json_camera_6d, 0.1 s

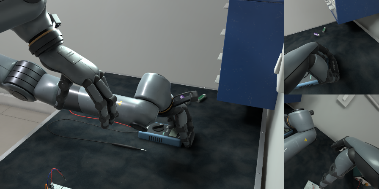R -114 29 689, -1 89 45, 94 17 -30, 96, tips 17 -13 122, 29 106 124, 6 107 125, -18 107 121. L 126 116 962, 34 88 32, -18 39 -90, 25, tips 17 -17 124, 26 -72 125, 6 -45 64, -14 -43 56. Camera 559, 1 -89 -45
{"right": {"position": [-0.114, 0.029, 0.689], "rotation": [0.344, -0.423, 0.838, 0.939, 0.167, -0.301], "gripper": 0.096, "thumb": [0.017, -0.013, 0.122], "index": [0.029, 0.106, 0.124], "middle": [0.006, 0.107, 0.125], "ring": [-0.018, 0.107, 0.121]}, "left": {"position": [0.126, 0.116, 0.962], "rotation": [0.923, -0.249, -0.294, -0.181, 0.395, -0.901], "gripper": 0.025, "thumb": [0.017, -0.017, 0.124], "index": [0.026, -0.072, 0.125], "middle": [0.006, -0.045, 0.064], "ring": [-0.014, -0.043, 0.056]}}

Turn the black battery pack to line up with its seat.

{"right": {"position": [-0.114, 0.029, 0.689], "rotation": [0.344, -0.423, 0.838, 0.939, 0.166, -0.301], "gripper": 0.096, "thumb": [0.017, -0.013, 0.122], "index": [0.029, 0.106, 0.124], "middle": [0.006, 0.107, 0.125], "ring": [-0.018, 0.107, 0.121]}, "left": {"position": [0.125, 0.115, 0.962], "rotation": [0.924, -0.252, -0.287, -0.172, 0.395, -0.902], "gripper": 0.010, "thumb": [0.020, -0.038, 0.119], "index": [0.024, -0.053, 0.120], "middle": [0.006, -0.045, 0.064], "ring": [-0.013, -0.043, 0.057]}}
